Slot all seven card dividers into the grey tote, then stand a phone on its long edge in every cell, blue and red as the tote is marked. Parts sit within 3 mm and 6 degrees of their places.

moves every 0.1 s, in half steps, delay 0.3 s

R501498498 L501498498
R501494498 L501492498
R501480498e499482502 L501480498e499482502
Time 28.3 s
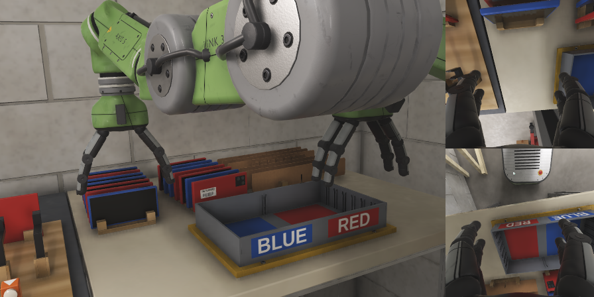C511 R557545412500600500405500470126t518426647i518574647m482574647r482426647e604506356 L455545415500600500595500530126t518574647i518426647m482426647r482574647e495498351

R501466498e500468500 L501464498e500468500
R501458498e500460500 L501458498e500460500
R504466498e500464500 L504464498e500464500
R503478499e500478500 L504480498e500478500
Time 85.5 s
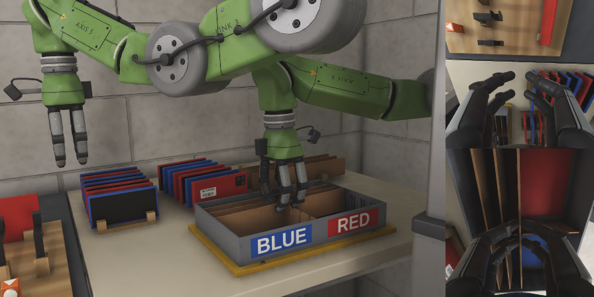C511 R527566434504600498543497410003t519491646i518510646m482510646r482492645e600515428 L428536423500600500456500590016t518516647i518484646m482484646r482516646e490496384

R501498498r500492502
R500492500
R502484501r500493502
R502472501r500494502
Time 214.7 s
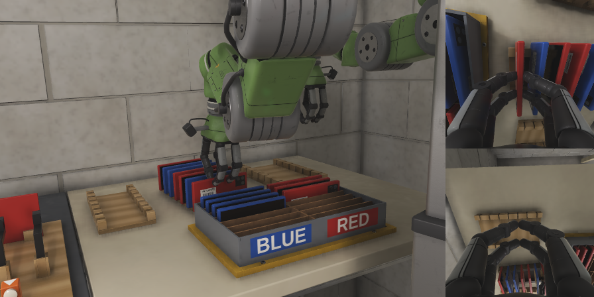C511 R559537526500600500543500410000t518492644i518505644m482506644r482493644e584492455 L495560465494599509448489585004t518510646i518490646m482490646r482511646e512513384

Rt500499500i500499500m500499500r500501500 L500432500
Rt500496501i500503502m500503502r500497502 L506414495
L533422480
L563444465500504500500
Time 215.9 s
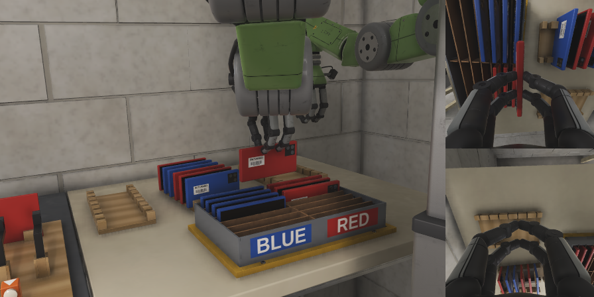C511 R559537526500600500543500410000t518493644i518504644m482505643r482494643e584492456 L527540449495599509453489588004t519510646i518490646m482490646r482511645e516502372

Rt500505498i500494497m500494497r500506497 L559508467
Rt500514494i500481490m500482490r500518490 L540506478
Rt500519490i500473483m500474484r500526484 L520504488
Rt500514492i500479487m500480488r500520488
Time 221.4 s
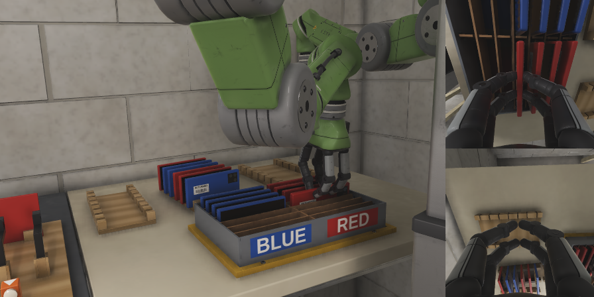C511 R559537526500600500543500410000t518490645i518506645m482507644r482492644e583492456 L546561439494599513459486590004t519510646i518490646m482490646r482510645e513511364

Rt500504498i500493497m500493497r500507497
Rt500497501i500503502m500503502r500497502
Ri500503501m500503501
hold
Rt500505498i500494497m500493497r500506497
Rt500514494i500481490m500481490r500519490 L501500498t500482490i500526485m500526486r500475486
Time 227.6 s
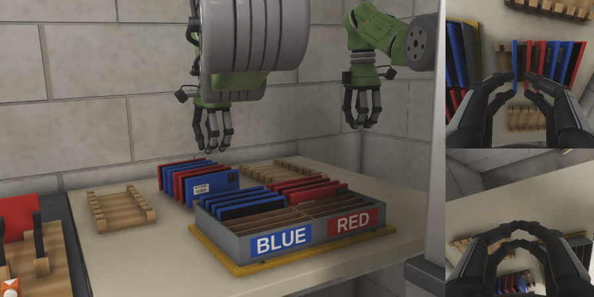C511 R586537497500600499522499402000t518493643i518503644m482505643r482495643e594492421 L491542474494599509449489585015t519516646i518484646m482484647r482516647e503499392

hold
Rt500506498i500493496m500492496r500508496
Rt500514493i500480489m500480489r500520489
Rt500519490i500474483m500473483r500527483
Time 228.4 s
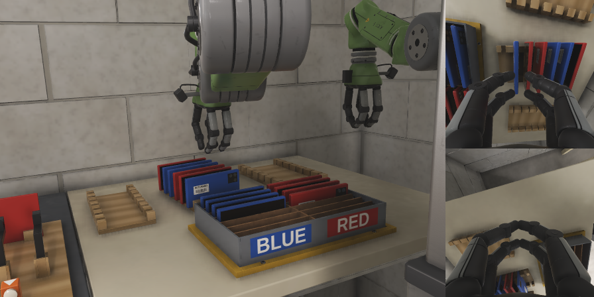C511 R586537496500600500522500402000t518493643i518503643m482505643r482495643e594492421 L491542473494599510449489585015t519516646i518484646m482484647r482516647e503499392

Ri500502501 L500512500
Rt500502499i500497499m500497499r500503499 L501526498
Rt500512495i500484492m500485492r500515492 L499538497
Rt500520489i500474483m500475483r500525483 L499544497
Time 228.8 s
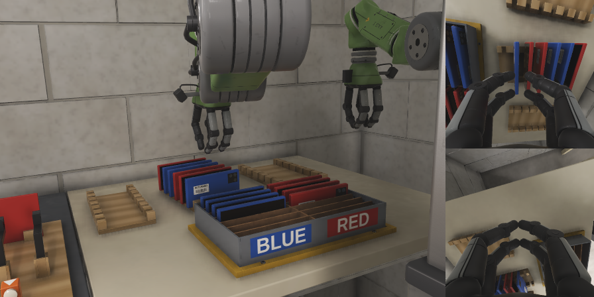C511 R586537495500600500522500402000t518490645i518506645m482507644r482492644e594492421 L491543473494599510449489585015t519516646i518484646m482484647r482516647e503500392

Rt500516491i500477486m500478486r500522486 L499540497
Rt500508496i500487493m500488494r500512494 L499530497
Rt500501500i500497499m500498500r500502500 L499516497
Rt500497501i500502501m500504502r500496502 L499506497500498500500
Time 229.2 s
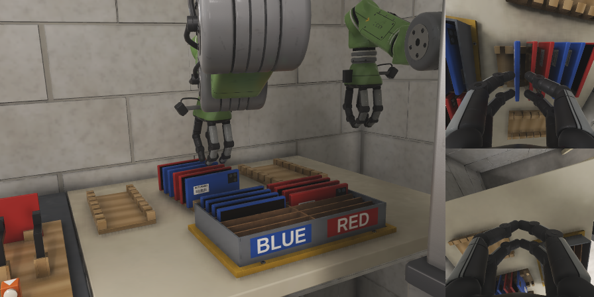C511 R586537495500600500522500402000t518493643i518503644m482505643r482495643e594492421 L491552473495599510449489585015t519516646i518484646m482484647r482516647e503503391

Ri500502501
hold
Rt500507497i500490495m500490495r500510495
Rt500516492i500478487m500478487r500522488 L501498498
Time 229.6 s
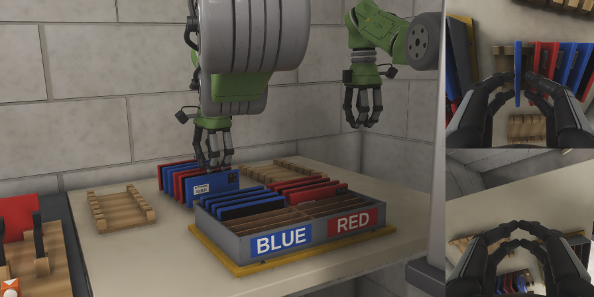C511 R586537495500600500522500402000t518490645i518506645m482508645r482491644e594492421 L491554473494599509448489585015t519516646i518484646m482484647r482516647e503504391

Rt500519490i500474483m500474484r500526484
Rt500513493i500482489m500482490r500518490
Rt500505498i500492496m500492497r500508497
Rt500498501i500502502m500502502r500498502
Rt500497500i500503501m500503501r500497501
Rt500498500 L498498495
Rt500502498i500497498m500497498r500503498
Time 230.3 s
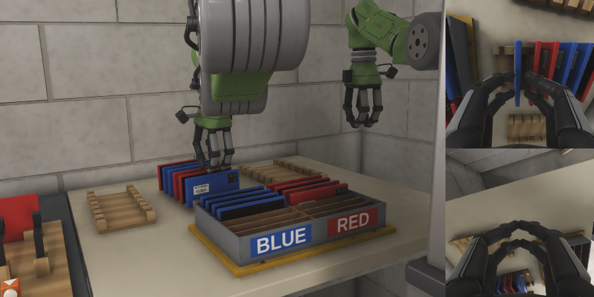C511 R586537495500600500522500402000t518492644i518504644m482506644r482494644e594492421 L491554473494599510448489585015t519516646i518484646m482484647r482516647e503504391

Rt500512495i500484492m500484492r500516492 L499498497
Rt500519490i500474483m500473484r500526484
Rt500516492i500477486m500477487r500523487
Rt500508496i500487493m500487493r500513493
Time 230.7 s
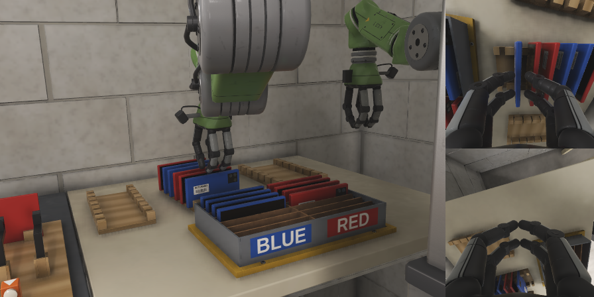C511 R586537495500600500522500402000t518492643i518504644m482506643r482494643e594492421 L491554473494599510448489585015t519516646i518484646m482484647r482516647e503504391

Rt500501500i500497499m500497499r500503499
Rt500497501i500502501m500502501r500498501
Ri500502501m500502501r500498501
hold
Rt500506497i500491496m500492496r500508496
Rt500515493i500479488m500480489r500520489
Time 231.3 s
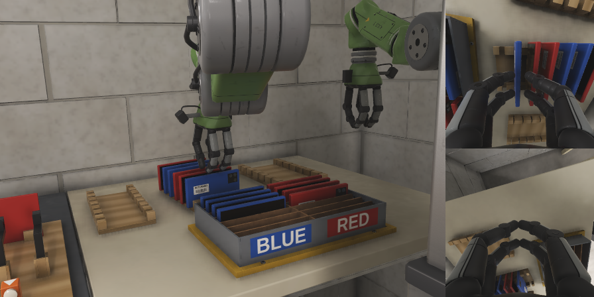C511 R586537495500600500522500402000t518490644i518506645m482507644r482492644e594492421 L491554473494599510448489585015t519516646i518484646m482484647r482516647e503504391

Rt500519490i500474483m500474484r500526484
Rt500513494i500481489m500482490r500518490
Rt500506497i500491495m500491496r500509496
Rt500498501i500501501m500501501r500498501
Rt500497501i500502501m500503501r500497502
Ri500502501
Rt500501499i500498499m500499499r500502499
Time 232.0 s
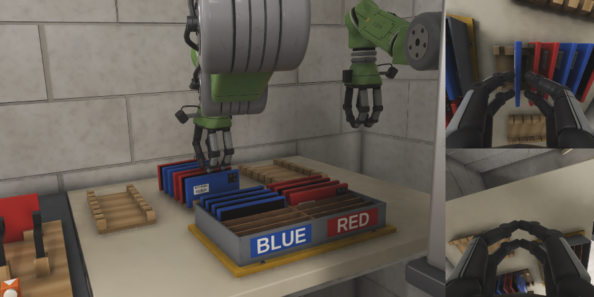C511 R586537495500600500522500402000t518492644i518504644m482506644r482494643e594492421 L491554473494599510448489585015t519516646i518484646m482484647r482516647e503504391

Rt500511495i500485492m500485492r500515492
Rt500519490i500474484m500474485r500526484
Ri500476484m500475485
Rt500510495i500485491m500485492r500515492
Rt500503499i500495498m500495499r500505498
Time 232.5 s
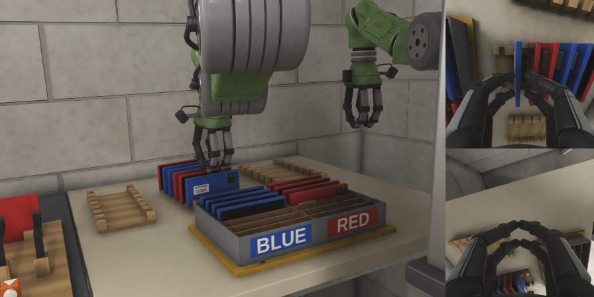C511 R586537495500600500522500402000t518492644i518504644m482506643r482494643e594492421 L491554473494599510448489585015t519516646i518484646m482484647r482516647e503504391

Rt500497501i500503502m500503502r500498502
Rr500498501
hold
Rt500504498i500495497m500496497r500505497
Rt500513494i500482490m500483491r500517491
Rt500520489i500473482m500474483r500526483
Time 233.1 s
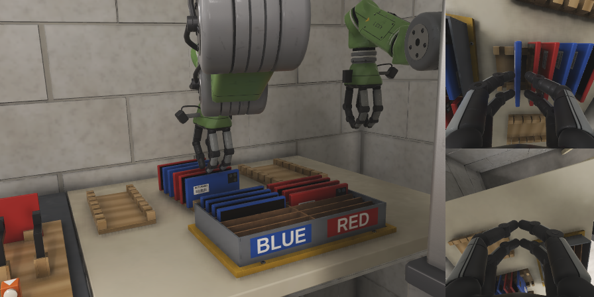C511 R586537495500600500522500402000t518490645i518506645m482507645r482492644e594492421 L491554473494599510448489585015t519516646i518484646m482484647r482516647e503504391

Rt500515492i500478486m500479487r500521487
Rt500508496i500488493m500489494r500512494 L499504497
Rt500500499i500498499m500499500r500502500 L500514496
Rt500497501i500502501m500503502r500497502 L500522496
Ri500502501 L500524496
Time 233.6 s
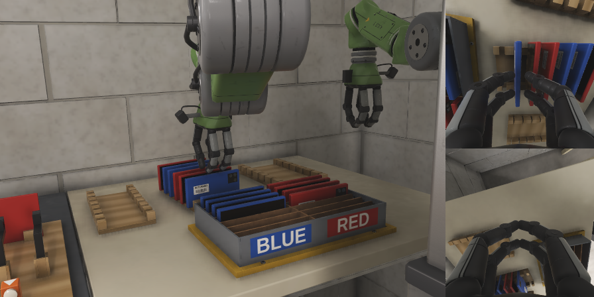C511 R586537495500600500522500402000t518493644i518504644m482505643r482494643e594492421 L491554473494599510448489585015t519516646i518484646m482484647r482516647e503504391

L499520497
Rt500508496i500489494m500489494r500511494 L501512498
Rt500517492i500477487m500477487r500523487 L499506497
Rt500519490i500474483m500474483r500526483
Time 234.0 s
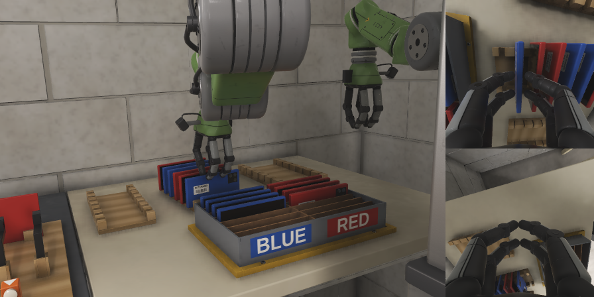C511 R586537495500600500522500402000t518490644i518506645m482508645r482492645e594492421 L491558472494599509448489585015t519516646i518484646m482484647r482516647e503506390

Rt500511495i500483491m500483491r500517491
Rt500504498i500493497m500493497r500507497
Rt500497501i500502502m500502502r500498502
Rt500497501i500502501m500503501r500497501
hold
Rt500504498i500495497m500494497r500506497
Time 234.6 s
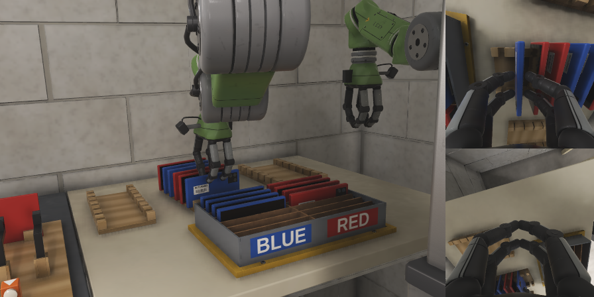C511 R586537495500600500522500402000t518493644i518504644m482505644r482494643e594492421 L491560473494599509448489585015t519516646i518484646m482484647r482516647e503506390

Rt500513493i500482489m500482490r500518490 Lm500501500r500498500
Rt500519489i500474482m500474483r500526483 Lt500496500i500504500m500505500r500495500
Rt500513493i500481489m500480489r500520489 Lr500495500
Rt500506498i500491496m500490496r500510496 Lt500496500i500504500m500505500r500495500
Rt500499501i500501501m500500501r500499501 Lt500496501i500504501m500501500r500494500
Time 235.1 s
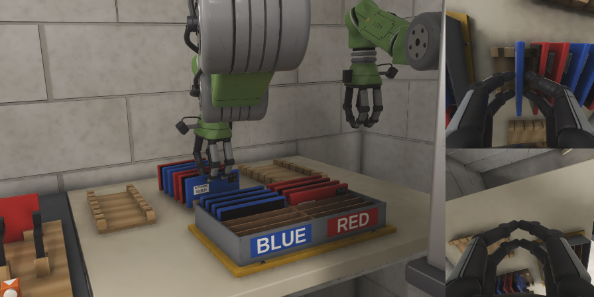C511 R586537495500600500522500402000t518492644i518504644m482505643r482494643e594492421 L491560473494599510448489585015t519516646i518484646m482484647r482516647e503506390

Rt500497501i500503502m500503501r500497501 Lt500499500i500501500m500503499r500497499
Rr500498501 Lt500491496i500514494m500516493r500485493
Rt500499500i500500501m500500499r500501500 Lt500484490i500526485m500528485r500474485
Rt500510496i500487493m500486494r500514494 Lt500479488i500531481m500533480r500468480
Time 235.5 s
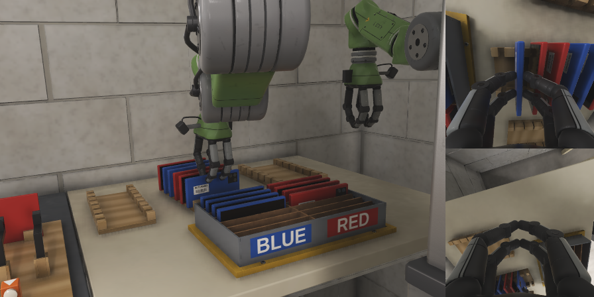C511 R586537495500600500522500402000t518492644i518504644m482506644r482494644e594492421 L491560473494599510448489585008t519512647i518487647m482488647r482511648e503506390

Rt500518491i500475485m500475486r500525486 Lt500480489i500530482m500532481r500469481
Rt500518491i500475484m500475485r500525485 Li500529483m500531482
Rt500510495i500485491m500485492r500515491 L501486498
Rt500502499i500495498m500495498r500506498 L501468498
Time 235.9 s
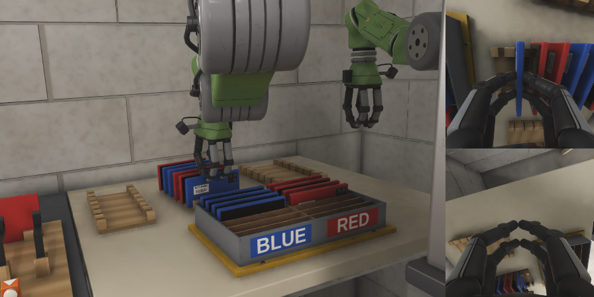C511 R586537495500600500522500402000t518492644i518504644m482505643r482494644e594492421 L491560473494599509448489585004t519510645i518489646m482489646r482510646e503506390

Rt500497501i500502501m500503502r500498501 L501438498
Rt500497501i500502501m500503501r500498501 L500410496
L509412471499502502500
Rt500504497i500494496m500493496r500507496 L524436438
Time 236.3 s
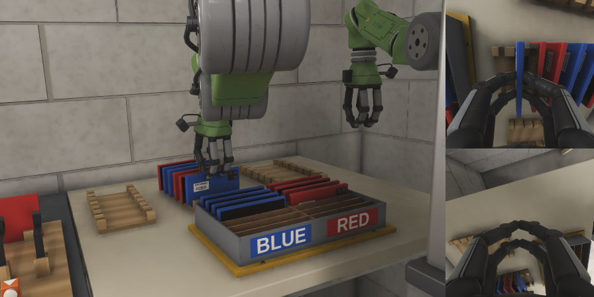C511 R586537495500600500522500402000t518493644i518504644m482505643r482494644e594492421 L491557473494599509448489585004t519510645i518489646m482489646r482510646e503505390

Rt500514493i500481489m500481489r500519489 L536466409498504499500
Rt500519489i500474483m500474483r500526483 L541484393496506498500
Rt500513493i500481489m500481489r500519489 L542496387496508498500
Rt500506498i500491496m500491496r500510496 L543500390496506498500
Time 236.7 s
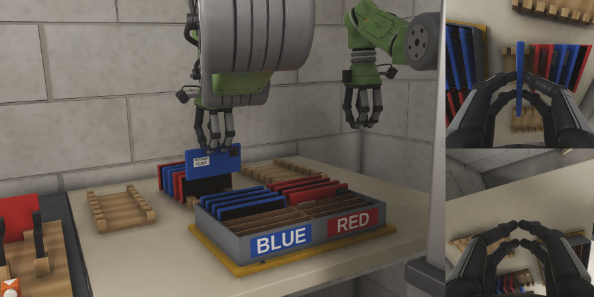C511 R586537496500600499522499402000t518492643i518504644m482506643r482494644e594492421 L494541465494599510449488585004t519510645i518489646m482489646r482510646e505501382

Rt500498501i500501501m500501501r500500501 L542502391496506498500
Rt500497501i500503502m500503502r500497502 L544504390495506497500
L542508396495506497500
Ri500501500m500499500r500500499 L536510404496506498500e494502418
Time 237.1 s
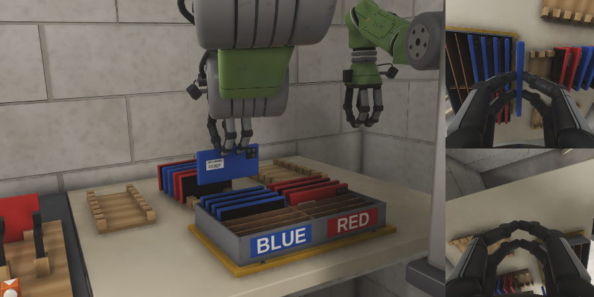C511 R586537495500600500522500402000t518493643i518504643m482505643r482494643e594492421 L502540445494599510453489587004t519510645i518489646m482489646r482509646e507503366

Rt500510496i500487493m500486493r500514493 L527510422496504498500e493502435
Rt500518491i500475485m500475485r500525485 L520508443e492498455
Rt500518491i500476485m500475485r500525485 L513504468
Rt500510495i500485492m500485492r500515492
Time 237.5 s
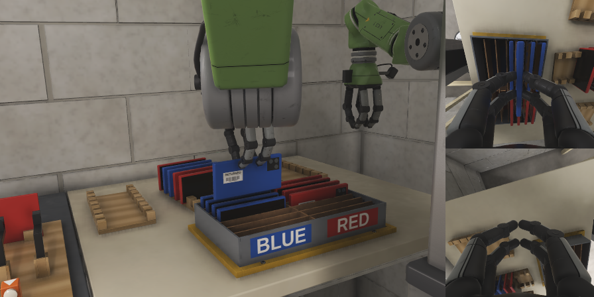C511 R586537495500600500522500402000t518490644i518506645m482507644r482492644e594492421 L511541422496600509457490590004t519510645i518489646m482489646r482509646e507503342

Rt500502499i500495498m500495498r500505498
Rt500497501i500503502m500503502r500498502
Rt500497501r500498501
L500498496
